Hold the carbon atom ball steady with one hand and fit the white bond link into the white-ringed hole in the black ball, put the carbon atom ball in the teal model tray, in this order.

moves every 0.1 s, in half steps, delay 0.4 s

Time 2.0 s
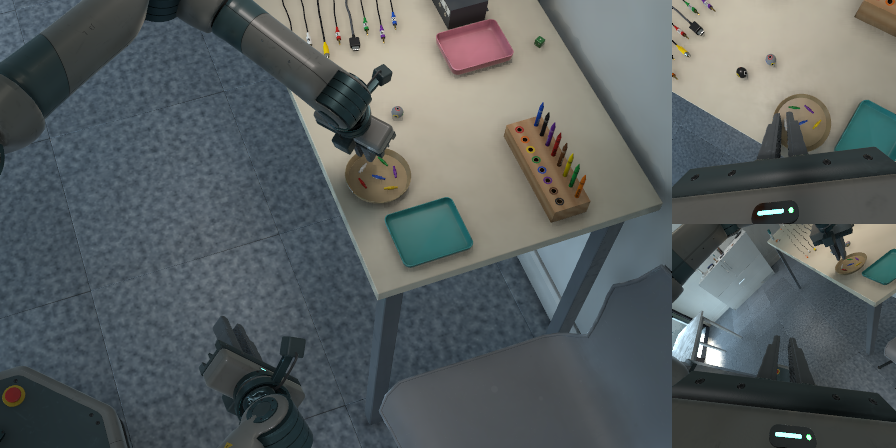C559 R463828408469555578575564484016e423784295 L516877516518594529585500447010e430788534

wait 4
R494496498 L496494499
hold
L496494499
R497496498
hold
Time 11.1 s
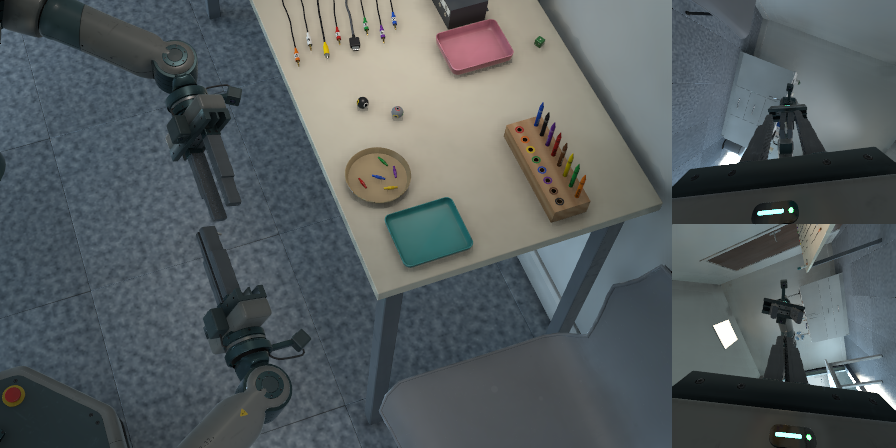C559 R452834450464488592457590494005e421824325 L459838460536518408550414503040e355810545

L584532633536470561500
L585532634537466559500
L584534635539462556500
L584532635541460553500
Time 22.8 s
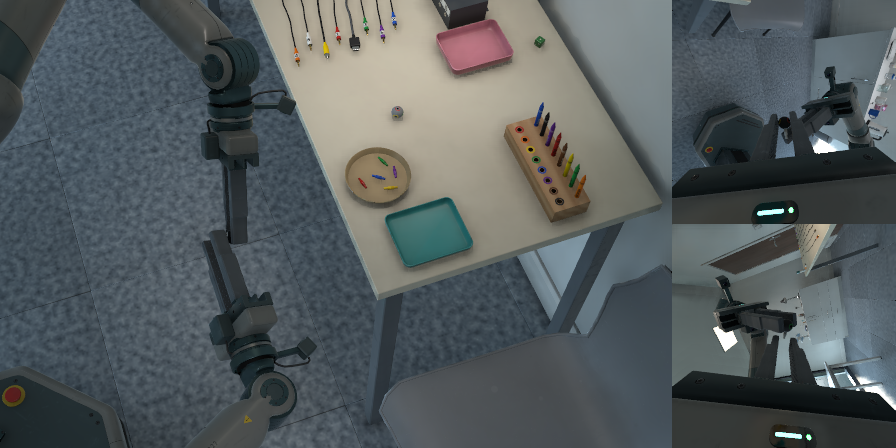C559 R455836448466489593457590494020e420824323 L463841449503575434533437430022e397777548

R499498473 L636534549533500501500
L642536551533498501500
L644536552534498499500
L644536552536498500500
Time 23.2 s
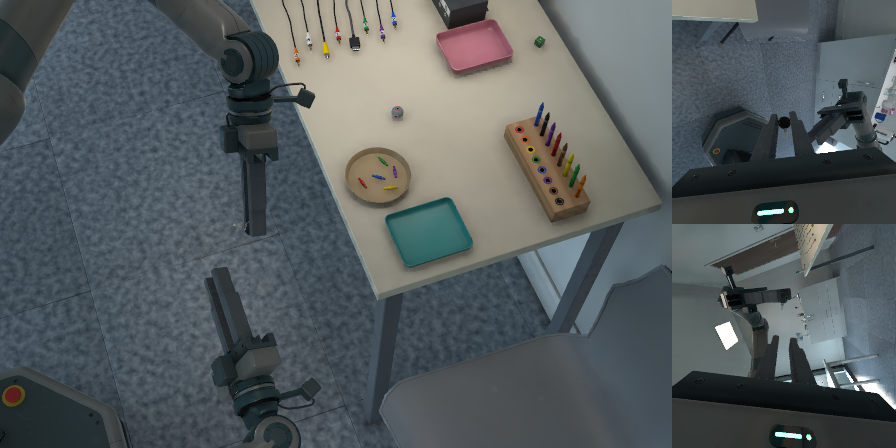C559 R457836430466489593457590494020e419822311 L473841454503579439533442426022e403777546

L644536552537498499500
L645534551537498499500e622518414
L644534552537500499500
L639538552537500499500
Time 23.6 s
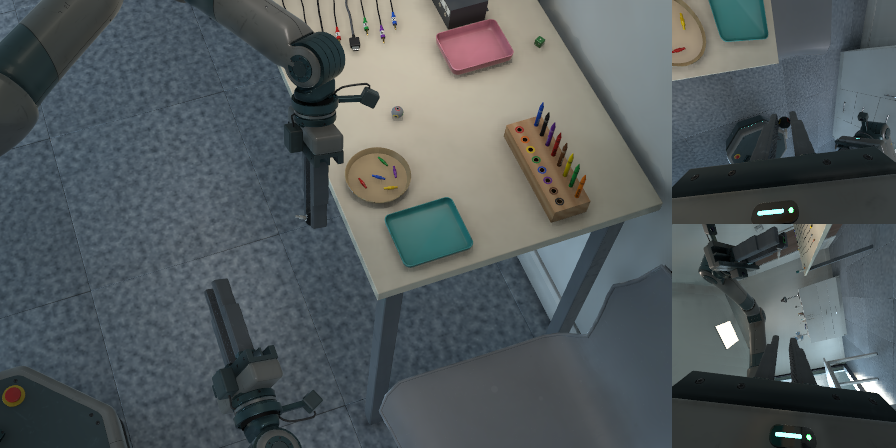C559 R457836427466489593457590494020e418822309 L493846462501588452534454418022e423780538

L624554549537500499500
L604572542536498498500
L575586532533500498500
L547588523528500498500
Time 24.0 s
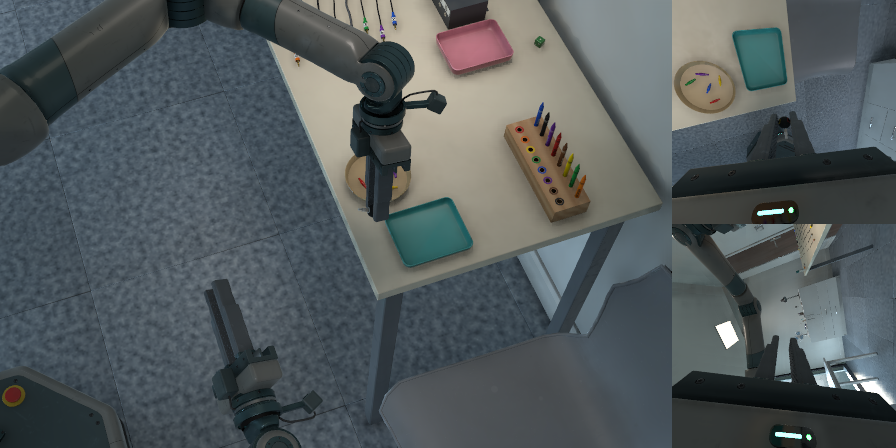C559 R457836427466489593457590494020e418822309 L518853470501595470534472410022e443784524

L524568514
L512542508511500498500
L502518504
hold
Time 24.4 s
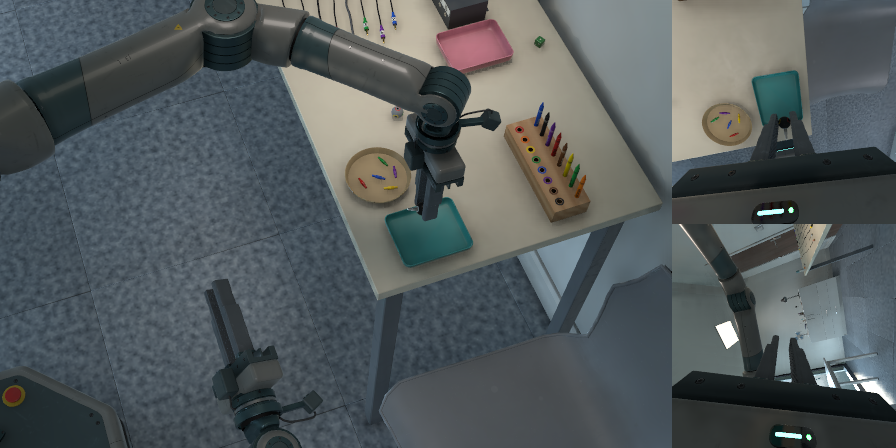C559 R457836427466489593457590494020e418822309 L541865479500600491534492406022e459788507

hold
hold
L498506499
L498516499
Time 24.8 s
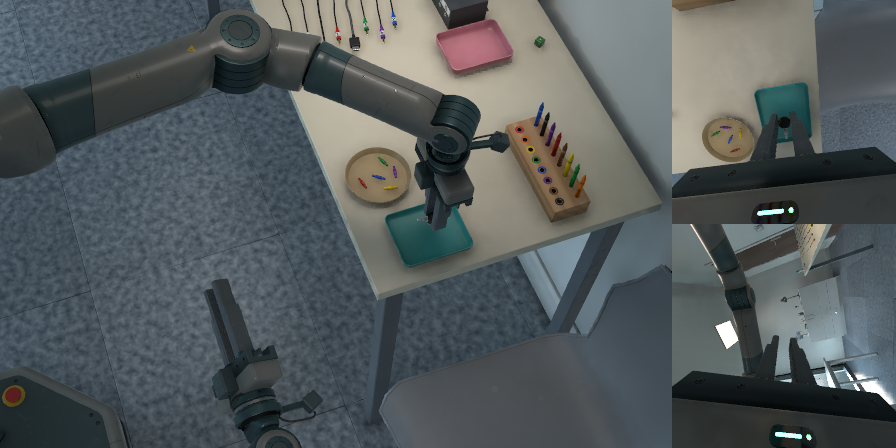C559 R457836427465489593457590494020e418822308 L544874481500600500534500406022e462792502

L496528499
L496536499
L496536499e509512484
L497528498e509512484
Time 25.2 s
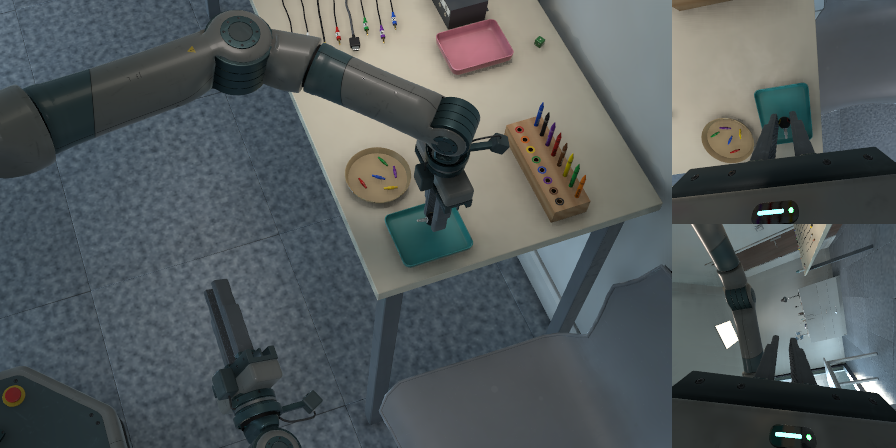C559 R457836427465489593457590494020e418822309 L544875481500600500534500406022e462792501

L498516499e507508486
L497508501
hold
hold
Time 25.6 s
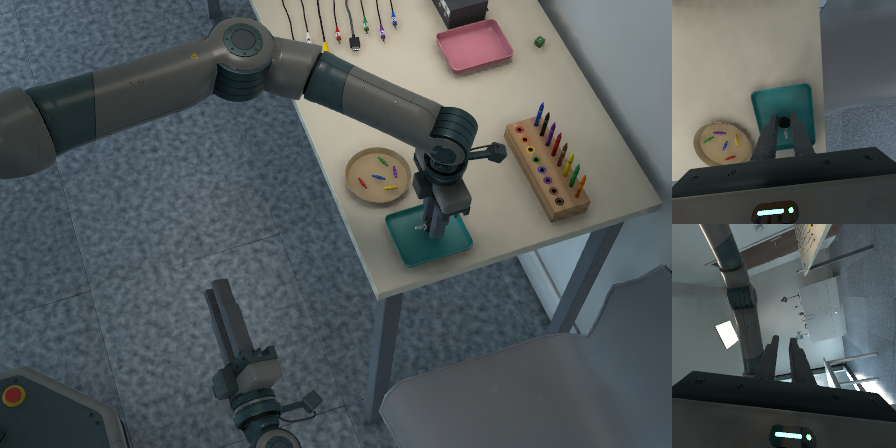C559 R457836427465489593457590494020e418822309 L544882481500600500534500406022e463794500

hold
L496498499500500500516
hold
hold
hold
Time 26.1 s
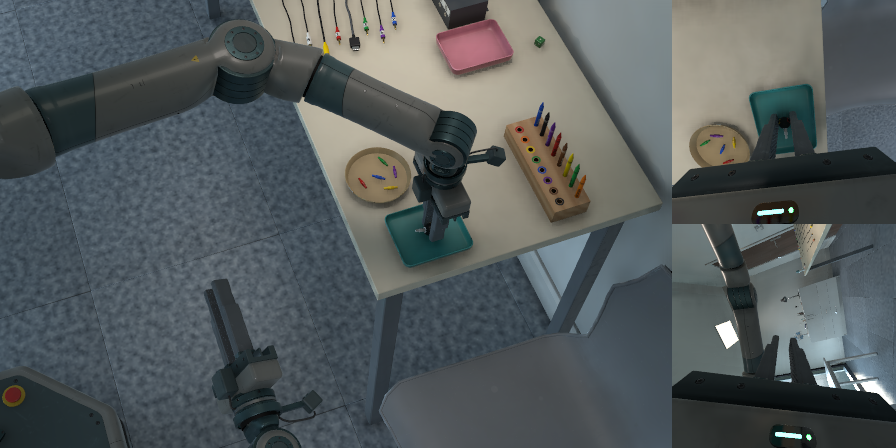C559 R457836427465489593457590494020e418822309 L544883481500600500534500406022e463795500

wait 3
L498496499
L498492499
L498484499
L497464498
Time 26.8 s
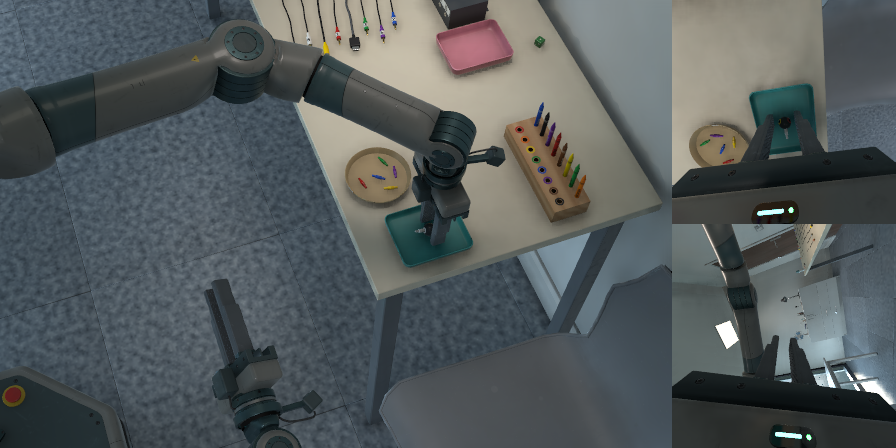C559 R457836427465489593457590494020e418822309 L544884481500600500534500406038e463795500

L496436499
L496404499
L497378498
L497378498
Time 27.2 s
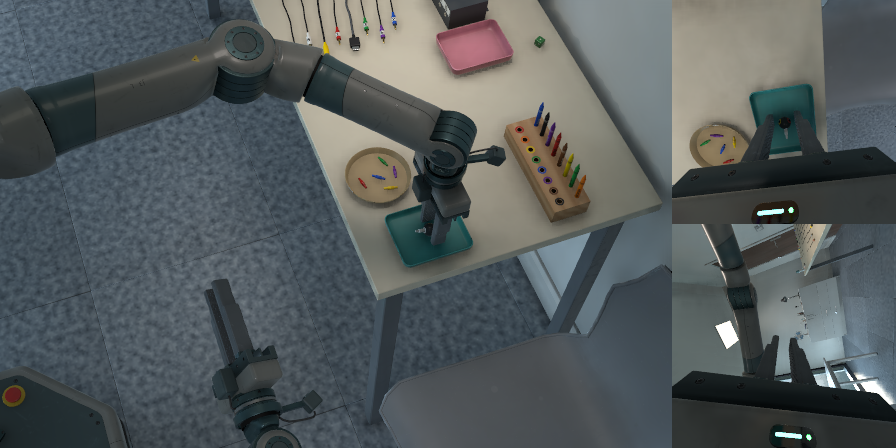C559 R457836427465489593457590494020e418822309 L544883481500600500534500406038e463795500

L498400499
L497434501
L497466498
hold
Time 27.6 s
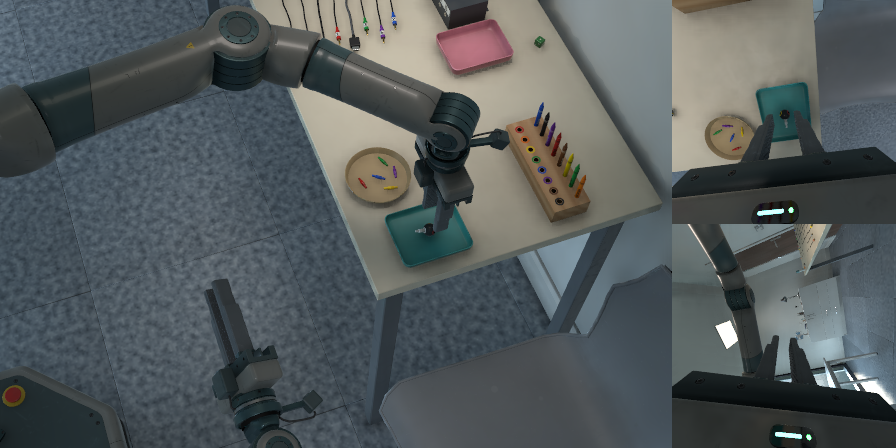C559 R457836427465489593457590494020e418822309 L544870481500600500534500406038e462789503

L497494498
hold
hold
hold
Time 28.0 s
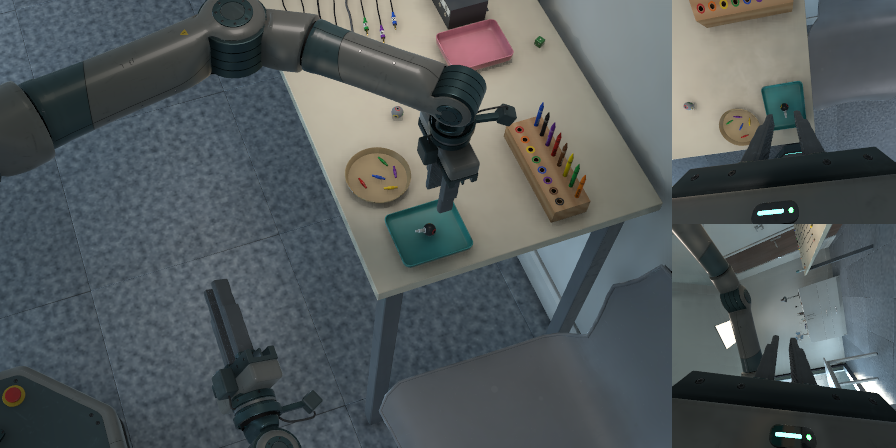C559 R457836427465489593457590494020e418822309 L544856481500600500534500406038e461785504

hold
hold
hold
hold
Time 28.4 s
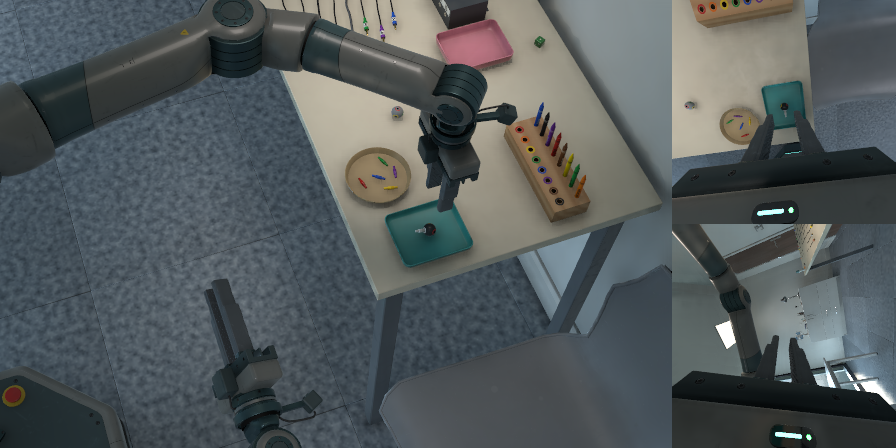C559 R457836427465489593457590494020e418822309 L544856481500600500534500406038e461784504

hold
hold
hold
hold
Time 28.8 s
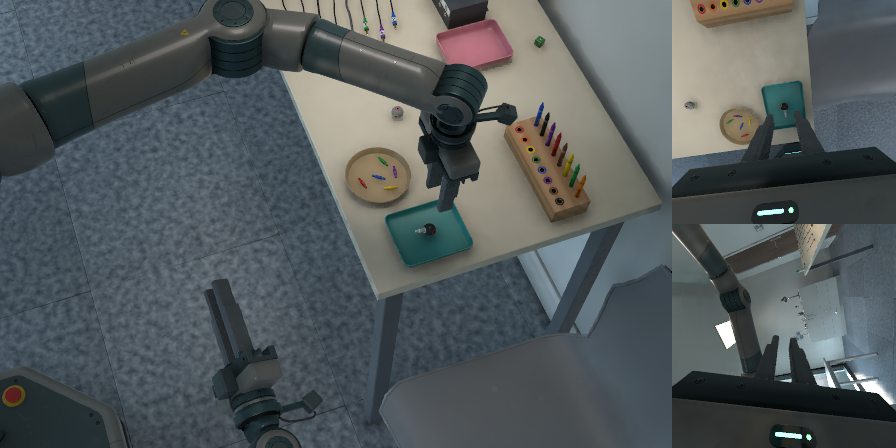C559 R457836427465489593457590494020e418822309 L544856481500600500534500406038e461784504

done
